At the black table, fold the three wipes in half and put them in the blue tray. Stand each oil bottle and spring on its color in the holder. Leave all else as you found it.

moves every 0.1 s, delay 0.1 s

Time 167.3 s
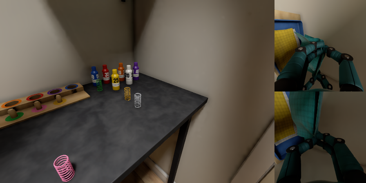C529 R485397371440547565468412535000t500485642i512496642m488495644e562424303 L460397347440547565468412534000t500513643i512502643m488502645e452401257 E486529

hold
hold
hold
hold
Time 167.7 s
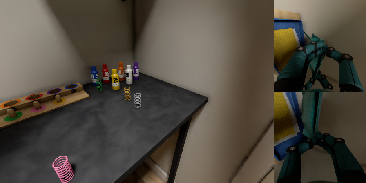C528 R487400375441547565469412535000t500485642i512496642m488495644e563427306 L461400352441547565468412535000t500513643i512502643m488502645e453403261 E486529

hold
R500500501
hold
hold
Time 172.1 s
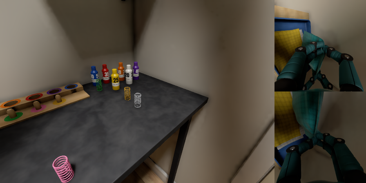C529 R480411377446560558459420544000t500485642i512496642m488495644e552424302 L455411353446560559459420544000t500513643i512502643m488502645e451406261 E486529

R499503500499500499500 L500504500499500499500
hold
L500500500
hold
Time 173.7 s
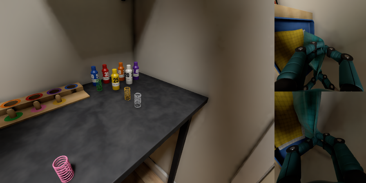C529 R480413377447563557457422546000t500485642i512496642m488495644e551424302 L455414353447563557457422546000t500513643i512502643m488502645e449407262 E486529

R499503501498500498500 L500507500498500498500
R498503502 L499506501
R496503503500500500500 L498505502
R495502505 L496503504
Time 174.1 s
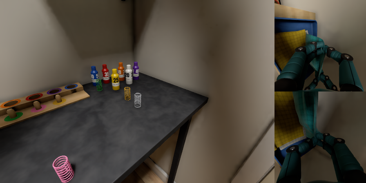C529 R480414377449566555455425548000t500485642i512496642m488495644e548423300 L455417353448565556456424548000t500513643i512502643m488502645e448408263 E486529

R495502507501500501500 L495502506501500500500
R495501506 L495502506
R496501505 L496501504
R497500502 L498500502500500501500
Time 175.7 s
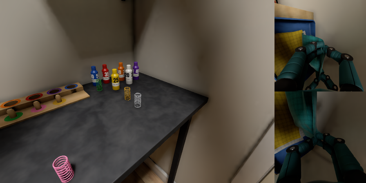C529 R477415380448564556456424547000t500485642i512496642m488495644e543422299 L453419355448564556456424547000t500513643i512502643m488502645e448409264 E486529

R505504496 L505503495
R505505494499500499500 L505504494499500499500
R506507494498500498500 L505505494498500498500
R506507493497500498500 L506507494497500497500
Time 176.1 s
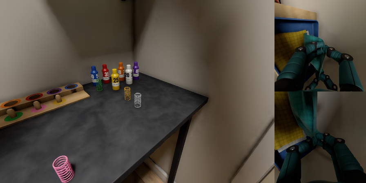C529 R479417378449566555455425548000t500485642i512496642m488495644e547424301 L455420353449566555455425549000t500513643i512502643m488502645e447409263 E486529

R506509494497500498500 L506508494497500497500
R506511494497500497500 L506509494497500497500
R506512494497500497500 L505510494497500497500
R506512494496500497500 L504510494497500497500
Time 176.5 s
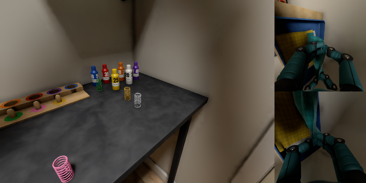C529 R481421375452570552452429552000t500485642i512496642m488495644e551426303 L458424351452571552452429552000t500513643i512502643m488502645e446409263 E486529

R505511494496500497500 L505510494496500497500
R505510493497500497500 L505509494496500497500
R506510494497500497500 L506508494497500498500
R506510494497500497500 L505507495497500498500
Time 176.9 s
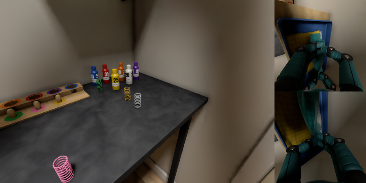C529 R484426372455575549449434555000t500485642i512496642m488495644e553429304 L460428348455575549449434555000t500513643i512503643m488502645e444409264 E486529

R505508494497500498500 L504506495497500497500
R505507495497500498500 L504506496498500498500
R504505496 L503504496498500499500
R503504497499500499500e506499500 L503503497498500499500
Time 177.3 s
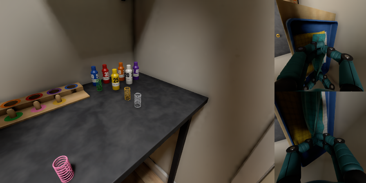C529 R486430370458578546447438558000t500485642i512496642m488495644e556430305 L462431346457578546447437557000t500513643i512503643m488502645e443410264 E486529

R502503499499500499500
hold
hold
hold
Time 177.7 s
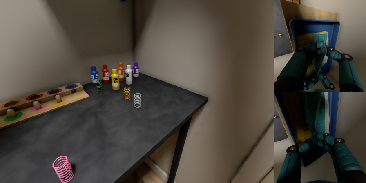C529 R487431369458579545447439558000t500485642i512496642m488495644e557430305 L463431345458579545447439558000t500513643i512503643m488502645e443410264 E486529

L500500500
R500499499 L501500499
R502500497499500499500 L502500497500500499500
R504501496 L504500496499500498500
R505501494498500498500 L505500494498500498500
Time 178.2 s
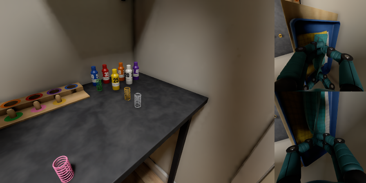C529 R487431369459580544446439559000t500485642i512496642m488495644e557430305 L463431345459579545446439558000t500513643i512503643m488502645e443410264 E486529

R507501493497500497500 L506500493497500498500
R506501493497500497500 L506499493497500497500
R505501495 L505500494
R503500497499500499500 L503500497499500499500
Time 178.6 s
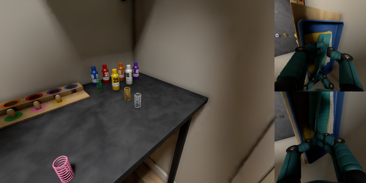C529 R490431366462582542444443561000t500485642i512496642m488495644e558429304 L465431342461582542444443560000t500513643i512503643m488502645e444409264 E486529

hold
hold
hold
Rt500520490i500489493m500485490 Lt500478489i500511493m500518489
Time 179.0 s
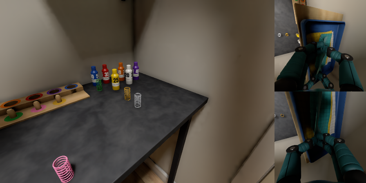C529 R491431365462583541444444561000t500485642i512496642m488495644e559429304 L466431341462583541444444561000t500513643i512503643m488502645e444409264 E486529

Rt500509497i500504500m500502498 Lt500490496i500497499m500502496
Rt500496502i500521504m500521502 Lt500505501i500481503m500483500
Rt500490504i500526505m500526503 Lt500511503i500475504m500477501
Rt500487504i500525503m500527502 Lt500515504i500476504m500475502
Rt500492502i500513501m500514501 Lt500509502i500487501m500486501
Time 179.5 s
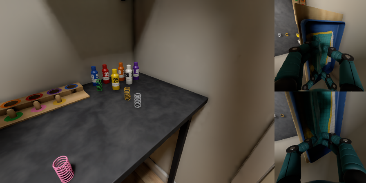C529 R491431365462583541444444561017t500480645i512516646m488514646e559429304 L466431341462583541444444561017t500519644i512484646m488486646e444409264 E486529

Ri500504500m500505500 Li500496500m500495500
hold
Rt500501500 Lm500501500
hold
L500499500t500499500
R500499500
R501498500 L500498499
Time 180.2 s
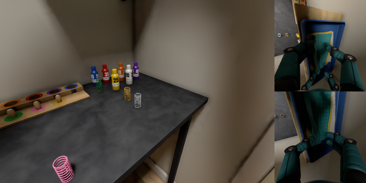C529 R491431365462583541444444561030t500476646i512523646m488523646e559429304 L466431341462583541444444561031t500525645i512476646m488477646e444409264 E486529

hold
R500498500 L501498500
R500497499 L501498500
R501497499 L501497499
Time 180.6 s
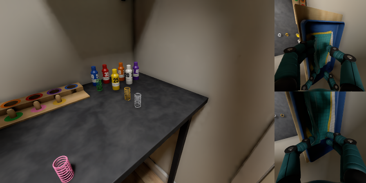C529 R491431365462583541444444561030t500476646i512523646m488523646e558429304 L466431341462583541444444561030t500524645i512476646m488477646e444409263 E486529

R502496498501500501500 L501496498501500501500
R503495497 L502495498
R503494497501500501500 L503494497501500501500
R503493497502500502500 L503492496502500502500
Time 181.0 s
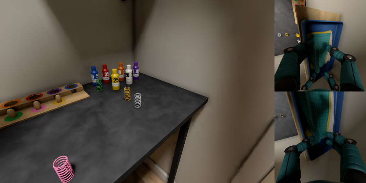C529 R492429364462582542444443561030t500476646i512523646m488523646e559428304 L467429340461582542444443560030t500524645i512476646m488477646e445408263 E486529

R503491496503500503500 L503491496503500503500
R504490495503500503500 L504490496503500503500
R505490495503500503500 L504490496503500503500
R505490495503500503500 L504489496503500503500
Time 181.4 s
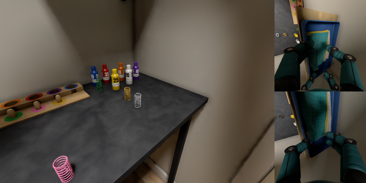C529 R493425363459579545446439558030t500476646i512523646m488523646e563428304 L468425339459579545447439558030t500524645i512476646m488477646e446406261 E486529

R505489495503500503500 L504489496503500502500
R503491496 L503492496502500502500
L501496498
hold
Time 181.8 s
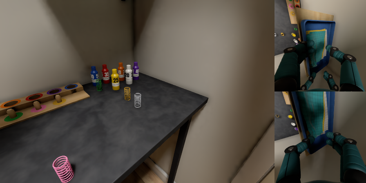C529 R495420361456576548449435556030t500476646i512523646m488523646e566428304 L470421337456576548449435556030t500524645i512476646m488477646e448404260 E486529

hold
hold
R500500501498503502500t500505500i500496500m500496500
R500500503496507504500
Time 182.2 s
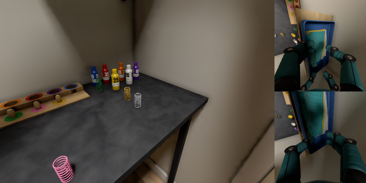C528 R496423365456576548449435556030t500476646i512523646m488523646e567431307 L471423341456576548450435556030t500524645i512476646m488477646e449407264 E486529

R500500504495510505500t500505500i500496500m500496500
R500500503495510506500t500505500i500496500m500496500
R500500503494510506500t500505500i500496500m500496500
R500500504493511506500t500505500i500496500m500496500
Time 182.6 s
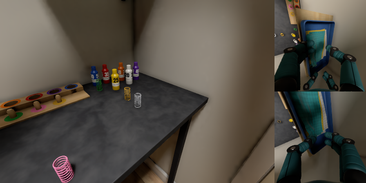C529 R495420362456576548461436566020t500482646i512519646m488519646e565428304 L470420337456576548449435556030t500524645i512476646m488477646e448404259 E486529

R499499504493512506500t500505500i500496500m500496500
R498499505494512507500i500496500m500496500
R498500505494512507500i500496500m500496500
R499500505493512507500i500499500m500498500
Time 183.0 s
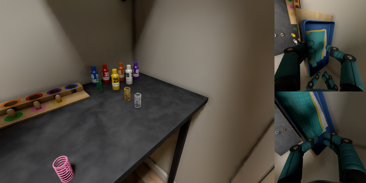C529 R494420364458577548480440578009t500488646i512514646m488514646e563427304 L470420337456576548449435556030t500524645i512476646m488477646e448404259 E486529

R498500505492513507500t500505498i500497499m500497499
R497500505492513507500t500501500i500498500m500498500
R497500505493513507500t500503498i500498499m500498499
R497500504493513507500t500506497i500495498m500495498
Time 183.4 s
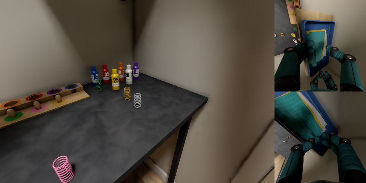C529 R494420366459578547502449586003t500491645i512511646m488511646e559426303 L470420337455576548449435556030t500524645i512476646m488477646e448404259 E486529

R496500504493513507500t500498501i500499501m500499501
R496501504493513507500m500500501
R495503505492513507500
R496505506492513507500
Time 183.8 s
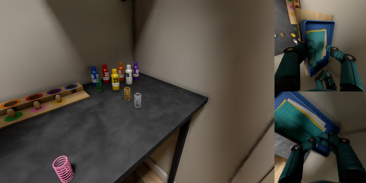C529 R492421368460579546524460589001t500491645i512510646m488509646e556425303 L470420337455576548449435556030t500524645i512476646m488477646e448404259 E486529

R495506505493513507500t500499500
R495507505493513507500e497501500
R495508506493512507500e497501500
R495508506493512507500
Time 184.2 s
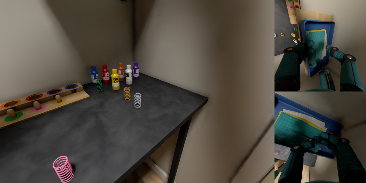C529 R490423370460580545545474585004t500489646i512510647m488510646e552425302 L470420337455576548449435556030t500524645i512476646m488477646e448404259 E486529

R495511506493512506500
R495508506494511506500
R496509505494510506500
R495509505494510506500
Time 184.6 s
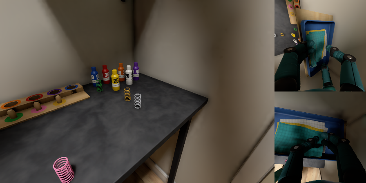C529 R485425375460581544561488578004t500489645i512510647m488510646e546424305 L467419340455576548449435556030t500524645i512476646m488477646e445402262 E486529

R495508505495510505500
R496507504496509504500
R498504503497505503500
hold
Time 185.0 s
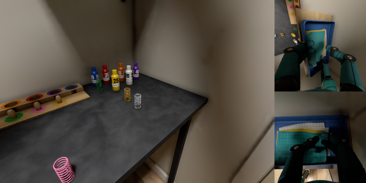C529 R483429377460581543572498570004t500489645i512510647m488510646e544426305 L467418340455576548449435556030t500524645i512476646m488477646e445402262 E486529

R500500500
hold
hold
R499502500
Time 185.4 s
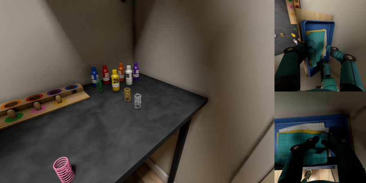C528 R485432379460581543573500568004t500489645i512510647m488510646e546429307 L469422341456576548449435556030t500524645i512476646m488477646e447405264 E486529

R499505500
R498509501
R498512502
R497512502
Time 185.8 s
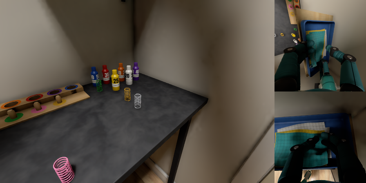C528 R484435379460581543573500568004t500489645i512510647m488510646e547431308 L469422341456576548449435556030t500524645i512476646m488477646e447405264 E486529

R498512502
R498509501
R499506501
hold
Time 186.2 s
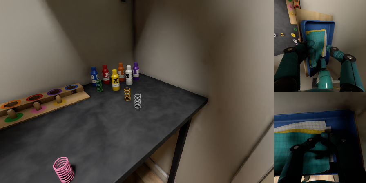C529 R481437378460581543573500568004t500489645i512510647m488510646e546431308 L467418340455576548449435556030t500524645i512476646m488477646e445402262 E486529

R500501500
hold
hold
R500501500
R500502501
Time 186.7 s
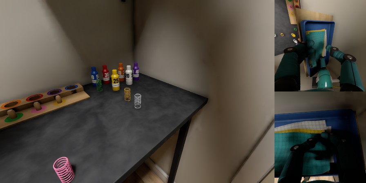C529 R481437379460581543573500568004t500489645i512510647m488510646e546432308 L467418340455576548449435556030t500524645i512476646m488477646e445402262 E486529

hold
R499501501m500501501
R498501501
R497501502
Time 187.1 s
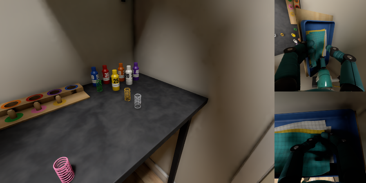C528 R483441380460581543573500568004t500489645i512510647m488509646e548435309 L469422341456576548449435556030t500524645i512476646m488477646e447405264 E486529

R497501504
R496501505m500502501
R495501505
R496501505
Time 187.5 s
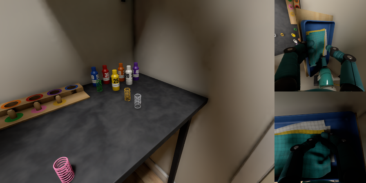C528 R482441382460581543573500568004t500489645i512510647m488509646e546434309 L469422341456576548449435556030t500524645i512476646m488477646e447405264 E486529

R497501503
Rm500503501
hold
R500501501
Rt500496500i500504500m500507501
R500498501t500488500i500512500m500517500 L500500498
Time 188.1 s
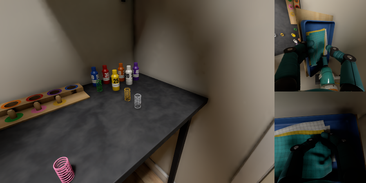C528 R481441383460581543573500568004t500489645i512510647m488510646e543433308 L469422341456576548449435556030t500524645i512476646m488477646e447405264 E486529

R500495501t500487500i500514500m500521500 L500499495501500500500
R500492500501500501500m500519500 L500498492
R500490499m500507500 L500498490501500501500
R501488499m500498500 L502499488
